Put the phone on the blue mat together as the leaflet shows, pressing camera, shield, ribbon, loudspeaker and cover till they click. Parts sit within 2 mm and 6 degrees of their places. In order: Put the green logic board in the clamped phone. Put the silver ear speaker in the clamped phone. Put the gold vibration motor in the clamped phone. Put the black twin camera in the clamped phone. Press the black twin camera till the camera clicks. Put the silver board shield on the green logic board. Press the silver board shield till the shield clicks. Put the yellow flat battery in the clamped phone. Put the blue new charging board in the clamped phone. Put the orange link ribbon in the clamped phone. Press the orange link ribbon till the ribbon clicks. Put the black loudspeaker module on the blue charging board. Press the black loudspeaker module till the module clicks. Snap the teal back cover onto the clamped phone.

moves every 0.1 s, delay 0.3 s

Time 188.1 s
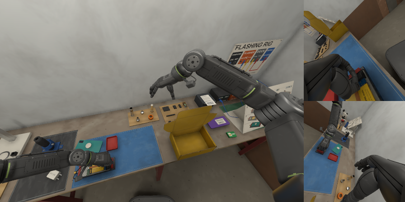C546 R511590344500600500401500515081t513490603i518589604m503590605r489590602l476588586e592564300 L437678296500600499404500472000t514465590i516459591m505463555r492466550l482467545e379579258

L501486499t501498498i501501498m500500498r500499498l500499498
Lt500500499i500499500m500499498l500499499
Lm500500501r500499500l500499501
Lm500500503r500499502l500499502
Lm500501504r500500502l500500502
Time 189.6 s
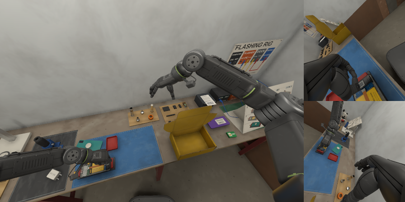C546 R511590344500600500401500515081t513490603i518589604m503590605r489590602l476588586e592565300 L438667296500600500404500472000t514467590i516457591m505463557r492465550l482466546e376572255

hold
Lt500498500
Lt500502504i499495506m500501505
Lt499515512i498480513m499499520r500501501
Lt498532514i500466514m498476542r500500502l500500501
Lt499536510i502462506m497452542r500500502
Lt500530502i504476500m500455526l500500501
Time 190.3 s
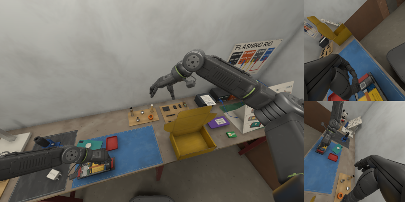C546 R511590344500600500401500515081t513490603i518589604m503590605r489590602l476588586e592564300 L438667296500600499404500472000t514468592i515454595m505464560r492465550l482467546e376572255

Lt500516498i505489498m502472506r500500502l500500501
Lt500507498i503495498m502486499l500500501
Li502498499l500500501
Lr500500501l500500501
Ll500500501
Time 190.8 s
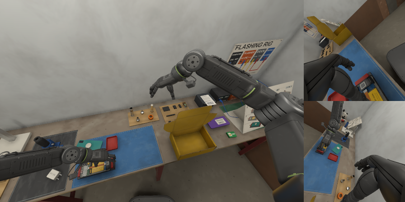C546 R511590344500600500401500515081t513490603i518589604m503590605r489590602l476588586e592564300 L438667296500600499404500472081t513510603i520412605m505415605r492465554l482467548e376572255

Ll500500501
Li500496499r500501501
Ll500500501
hold
hold
hold
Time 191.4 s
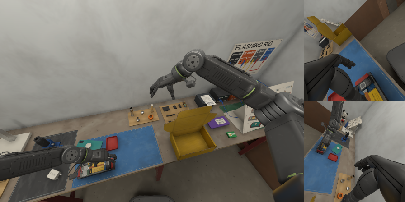C546 R511590344500600500401500515081t513490603i518589604m503590605r489590602l476588586e592564300 L438667296500600499404500472081t513511603i520413605m505410605r492466555l482467549e376572255

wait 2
L501493499t500496501i500501500m500502500
L500485500t499488502i500507501m500508501
L495472504500501501500t499484501i500512500m500513500
L486463509500502501500t500486500m500512500
L470467521500504500500t500490500i500505499m500512500
L455478532500505500500t500494500i500506499m500511500
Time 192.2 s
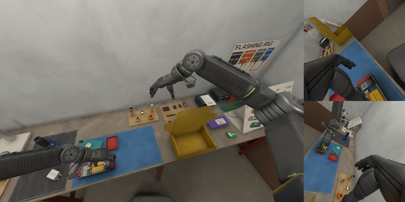C546 R511590344500600500401500515081t513490603i518589604m503590605r489590602l476588586e592565300 L437663296500600500404500472069t512500605i520420607m505418605r492466555l482467550e375570253

L444489542501506500500t500494500i500505500m500505500
L440495546501507500500t500496500m500505500e505503517
L439499546501507500500i500505500
L440505545501507500500t501490499i500506500m500506499r500500499l500500499
L448520538500506500500t500499500i500502500m500501500r499500500l500501500
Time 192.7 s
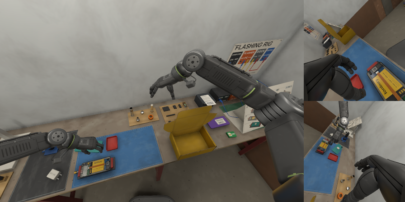C546 R511590344500600500401500515081t513490603i518589604m503590605r489590602l476588586e592565300 L422654307499600500403499478046t513489605i520429605m505431605r492466555l482467550e373566251

L459538530500505501500t500502500i500501500
L475550518r500500501
L489553508
L497539501m500499500
L501521498
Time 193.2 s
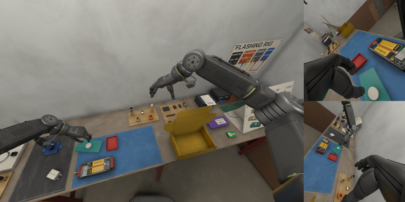C546 R511590344500600500401500515081t513490603i518589604m503590605r489590602l476588586e593564300 L399662324501600500401501487039t513486604i520434605m505435605r491466555l482468550e379573263

hold
hold
hold
hold
L500510498
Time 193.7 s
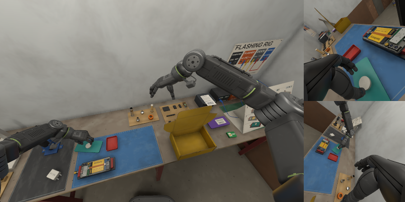C546 R511590344500600500401500515081t513490603i518589604m503590605r489590602l476588586e593564300 L398674325500600500401500487041t513488604i520434605m505434605r492466556l482468550e386583269

L500520498501499500500
L500523497e516517511
L500518498
hold
L501503499
hold
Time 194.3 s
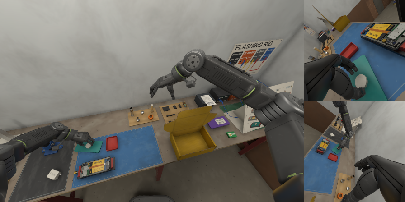C546 R511590344500600500401500515081t513490603i518589604m503590605r489590602l476588586e593564300 L397679325500600500401500487041t513488604i520434605m505434605r492466556l482468550e389587271

hold
hold
Lt500495500i500505500m500505500
hold
Lt500495500m500505500
Lt500495500i500505500m500505500
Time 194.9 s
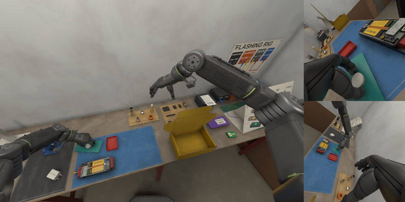C546 R511590344500600500401500515081t513490603i518589604m503590605r489590602l476588586e592565300 L397681325500600501401500486041t513488604i520434605m505434605r492466556l482468550e391589272

Li500505500m500505500
Lt500495500i500506500m500505500
Lt500500499i500506500m501500500
Li500507500
Li500507500
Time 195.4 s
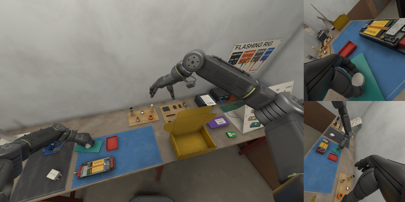C546 R511590344500600500401500515081t513490603i518589604m503590605r489590602l476588586e592565300 L397681325500600501401500486032t513484605i520438606m505441605r492466556l482468550e391589272

Li500508499
Lt500496500i499503499m499502499
Lt501489499i499504499m499505499r500500498l501499499
Lt501483497i499506498m499507498l501500498
Lt502483497i499508498m500506498r500500497l501500498
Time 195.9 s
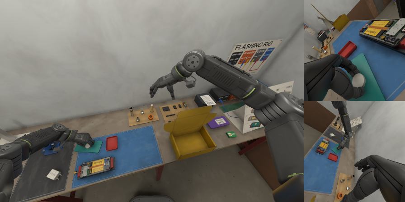C546 R511590344500600500401500515081t513490603i518589604m503590605r489590602l476588586e592565300 L397681325500600501401500486031t513486604i521444606m506441605r492466556l482468550e391589272

Lt502483497i499509498m500506498l501500498
Lr500500498l501500498
Lr500500498l500500498
Li498509497r500500498l500500498
hold
Lr500500498l500500498
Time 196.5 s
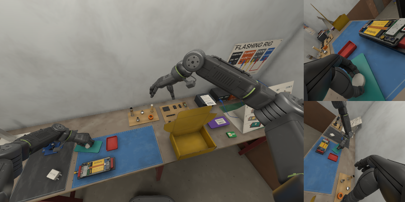C546 R511590344500600500401500515081t513490603i518589604m503590605r489590602l476588586e592565300 L397681325500600501401500486027t513484605i521444606m505444605r492467552l483467546e391589272

L501500499
L501495499
L501489499r500499498l500499499
L501475499
L502462497
L507451490500498500500
L515448480499495500500i499509498m500506498r499499499l500499499
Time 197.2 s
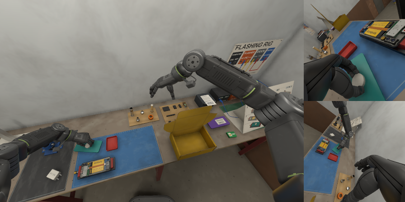C546 R511590344500600500401500515081t513490603i518589604m503590605r489590602l476588586e593564299 L397678325500600501401500487027t513484605i520444605m505444605r492466548l482466544e389586270

L527459466499491500500
L536474454500487499500
L543488446500485499500
L544497443500485499500
L543507446500485499500
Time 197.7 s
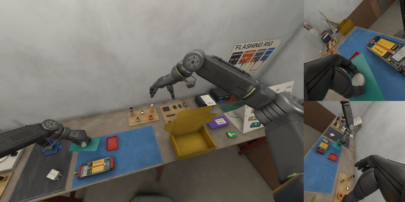C546 R511590344500600500401500515081t513490603i518589604m503590605r489590602l476588586e593565300 L404661316498600501402498478027t513483605i520444606m505444605r491465547l482465543e376570256

L539518451499487498500
L528527467500491498500e502508502
L516530482500495499500
L506523494
hold
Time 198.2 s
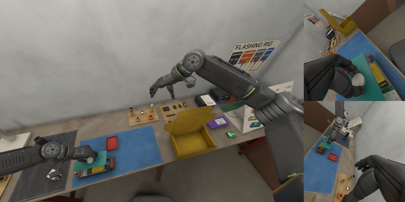C546 R511590344500600500401500515081t513490603i518589604m503590605r489590602l476588586e592565300 L420665296499600500409499459027t513483605i520444606m505444605r491465547l482465542e372567246

hold
hold
hold
hold
L500500499
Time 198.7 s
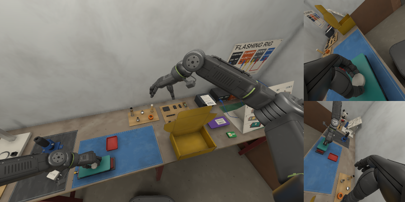C546 R511590344500600500401500515081t513490603i518589604m503590605r489590602l476588586e593565300 L422671294499600500410500457027t513483605i520444606m505444605r491465547l482465542e374570248

L500502499
L500503499500501500500
L500504499
hold
hold
L501501499
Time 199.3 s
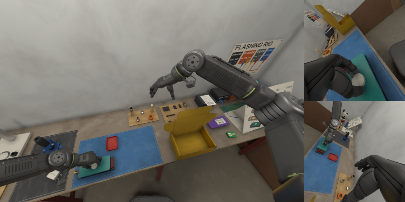C546 R511590344500600500401500515081t513490603i518589604m503590605r489590602l476588586e592565300 L422672294499600500409500458027t513483605i520444606m505444605r491465547l482465542e374570248

hold
L501502500
L501502500
L501502499
L501502499500500500500
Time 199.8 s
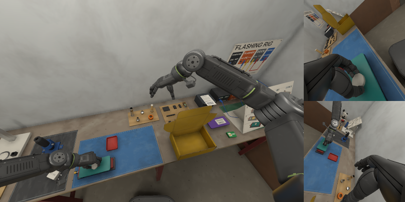C546 R511590344500600500401500515081t513490603i518589604m503590605r489590602l476588586e592565300 L422673294499600500409500458027t513483605i520444606m505444605r491465547l482465542e374571249

L500502499
L500502499
L501499499
hold
hold
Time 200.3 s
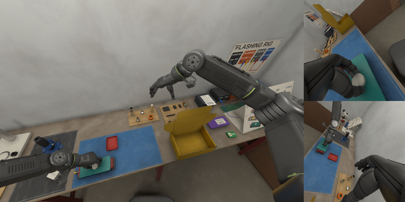C546 R511590344500600500401500515081t513490603i518589604m503590605r489590602l476588586e592565300 L422674294500600500409500458027t513483605i520444606m505444605r491465547l482465542e374572249

hold
hold
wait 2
L500501499
L500503499
L500504499
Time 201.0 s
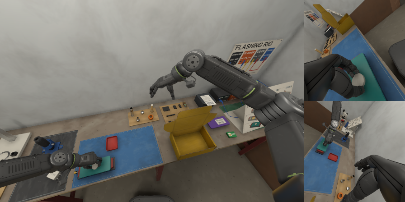C546 R511590344500600500401500515081t513490603i518589604m503590605r489590602l476588586e592565300 L422674294500600500409500458027t513483605i520444606m505444605r491465547l482465542e374572249

L500506499
L500508499
L500510499
L500512499
L500513499
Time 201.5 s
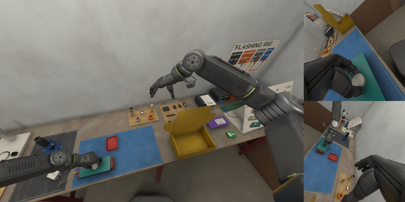C546 R511590344500600500401500515081t513490603i518589604m503590605r489590602l476588586e592565300 L421674295500600500409500458027t513484605i520445606m505444605r491465547l482465542e374572249

L499500500500500500500
L499500499
hold
hold
hold
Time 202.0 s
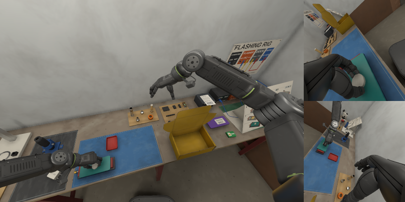C546 R511591345500600500401500515081t513490603i518589604m503590605r489590602l476588586e592565301 L421674295500600500409500458027t513484605i520445605m505445605r491465547l482465542e374572250

Lt500484497i498510497m500507498r500499500
hold
L500499499
L500497499
L500496499
L501494499
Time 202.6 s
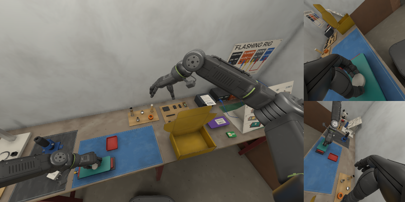C546 R511590344500600500401500515081t513490603i518589604m503590605r489590602l476588586e592565300 L422674294500600500409500458027t513484605i520445606m505444605r491464547l482465542e374572249

L501494499
hold
Lt501489498i499507498m500505498
Li499504499m500504498l500500501
Lt501491498i499505499
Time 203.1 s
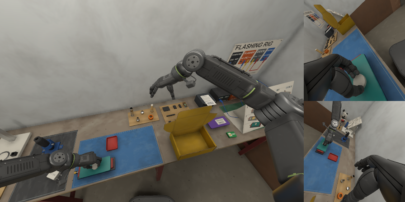C546 R511590344500600500401500515081t513490603i518589604m503590605r489590602l476588586e593565300 L422673294500600500409500458020t512479604i520448605m505445605r491464547l482465542e374571248

Lt501490497m500505498
Lm500504498
Lt501496499i500499499m500500499r500500501l500500501
Lt501504500i500491500m500493500r500501503l501502505
Lt500509500i500487500m500489500r500502507l500501504
Lt500510501i500488501m500490501
Lt500508500l500500501
Lt500503500r500500502l501500501
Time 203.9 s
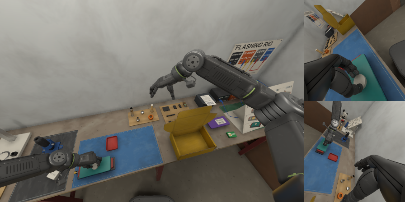C546 R511590344500600500401500515081t513490603i518589604m503590605r489590602l476588586e593565300 L422673294500600500409500458025t512479604i520443605m505441605r492465550l482467546e374571248

Ll501500501
Ll500500501
Ll500500501
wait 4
L500498499l500500501
L500496499
L500494499
L501495499
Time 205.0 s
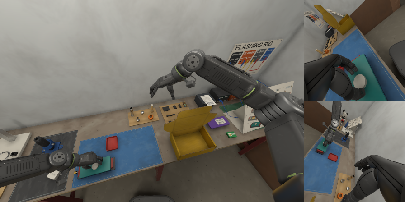C546 R511590344500600500401500515081t513490603i518589604m503590605r489590602l476588586e592565300 L422673294500600500409500458042t512488604i520434606m505434605r492466555l482467549e374571248

hold
hold
hold
R512515485502503503500t500504501i500496501m500496500r500496500l500497502 L501492500
R524529470505506506500t500509501i500491501m500490500r500491500l500493504 L500483500
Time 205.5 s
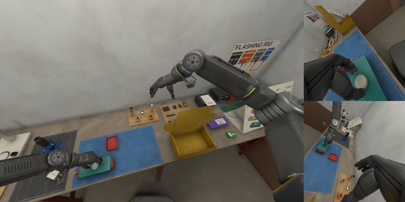C546 R511590344500600500401500515081t513490603i518589604m503590605r489590602l476588586e592565300 L422671294500600500409500458042t512488604i520434606m505434605r492466555l482467550e373570248

R534541458507508509500t500511501i500488501m500488500r500488500l500491504 L499470500
R537543453507508510500t500513500i500488500m500488500r500488500l501490504 L498460500
R536545453507508510500t500512500i500489500m500488500r500488500l501491503 L494454503
R535545454507508510500t500511500i500489500m500488500r500488500l500490501 L489453506
R534545454507508510500t500513500i500489500m500488500r500488500l500487500 L485454509499500500500
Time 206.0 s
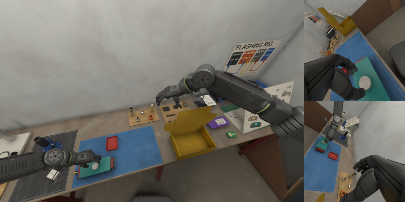C546 R519600335494600506403492521067t513500605i518578606m503579605r490579602l476580590e603569291 L421665294500600500409500458042t512488604i520434606m505434605r492466555l482467550e373567246

R534545454506508510500t500512500i500488500m500488500r500488500l500489500 L484454510
R534545454506508509500t500510500i500487500m500488500r500488500l500489500 L484454509
R534543456506508509500t500510500i500494500m500490500r500492500l500495500 L485456509
R527535464505507507500t500503500i500494500m500495500r500494500l500495500 L489469506
R520525474504505505500t500504500m500497500l500496500 L494483503
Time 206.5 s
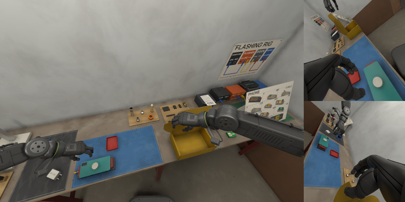C546 R534621315479596519409474532026t513519605i518558606m503558605r490558602l477561592e623570258 L415644298499600500409499458042t512488604i520434606m505434605r492466555l482467550e370556236

R514518483503504504500t500504499i500496499m500498499l500496500
R512516487502504503500t501515495i500491497m500495498
R511516487502504503500t500503499i500498499m500499499
R511516486502503503500t500498501i500502501m500501501e501502486 Le500499500
R510516486502504503500e501506484
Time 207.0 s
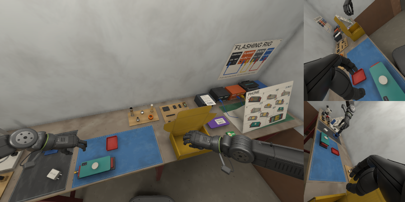C546 R542631305474593527414465537013t513527604i518551605m503552605r490553602l477554592e627565248 L412636300500600500409499458042t512488604i520434606m505434605r492466555l482467550e370554233

R510516487502505504500e499512480
R511516489502506503500e499514476 L500500499
R512518489502506503500e498515475
R513518490502506503500
R512518490503506503500
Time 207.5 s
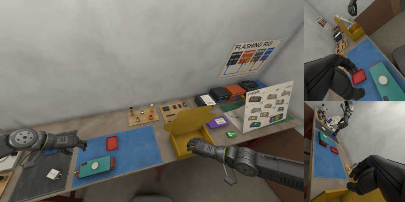C546 R546639300470590531419459541012t513527604i518551606m503552605r490552602l477554592e627567240 L412636300500600500409499458042t512488604i520434606m505434605r492466555l482467550e370553233

R515524490503509504500
R520534491503514506500
R523542494503518508500
R523545498503521509500
R521545503503522508500
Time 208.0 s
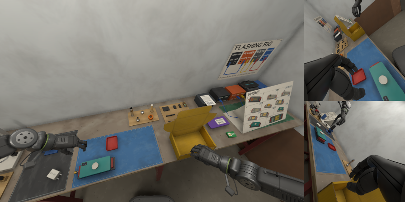C546 R552646297469588537425454547012t513527604i518551606m503552605r490552602l477554592e626572233 L412636300500600499409499458042t512488604i520434606m505434605r492466555l482467550e370554234

R519543507502523508500
R518542509502523507500
R517541510502523507500
R516538510502521507500
R513533509501518506500
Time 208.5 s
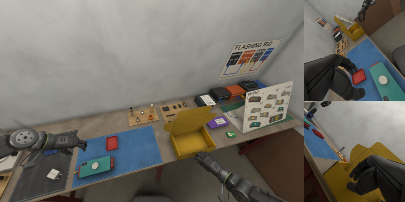C546 R561665298472582549449443564012t513527604i518551606m503552605r490552602l477554592e618588220 L412636300500600500409499458042t512488604i520434606m505434605r492466555l482467550e370554234

R509524507501513504500
R505513504500508502500
hold
hold
hold
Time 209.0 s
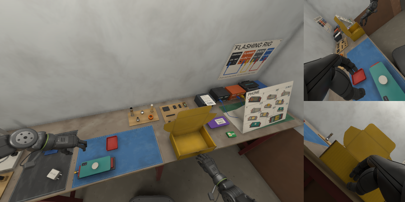C546 R567679303479579558473438574012t513527604i518551606m503552605r490552602l477554592e605605215 L412636300500600500409499458042t512488604i520434606m505434605r492466555l482467550e370554234

hold
hold
R501500500
hold
hold
R501499500
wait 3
R500500501
R499500503
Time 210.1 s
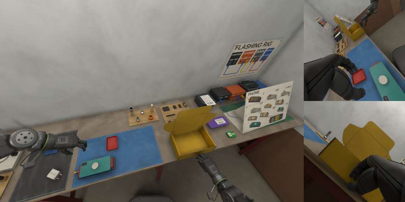C546 R567679303479579558474439574012t513527604i518551606m503552605r490552602l477554592e605605215 L412636300500600500409499458042t512488604i520434606m505434605r492466555l482467550e370554234

R499500505
R498500506
R499500506
R498500506
R499500506
R499500506
